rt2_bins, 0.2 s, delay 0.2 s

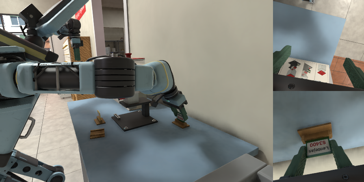R 684 -310 47, 47 1 -88, -2 100 0, 49. L 333 275 315, 0 0 -100, 0 100 0, 110. Base. Camera 207 -829 338, 43 87 -24, 89 -45 -4

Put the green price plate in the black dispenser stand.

0 122 127 139 128 128 128 165 128 128 128 128 128 128 0 128 128 128
